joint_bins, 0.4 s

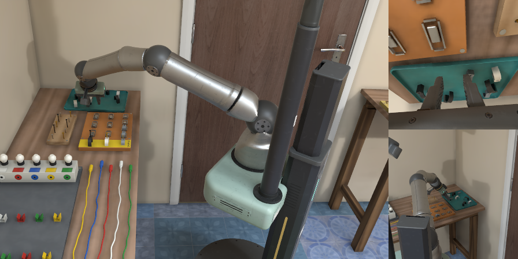R joints -21 64 -26 59 -8 48 -108, 776 10 57, 28 -44 -85, 83 56 -1, 32. Torso joints 457. Base. Camera -283 1067 866, 40 -75 -53, -85 -52 8

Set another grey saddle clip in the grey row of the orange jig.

142 160 127 66 126 152 132 73 128 128 128 128
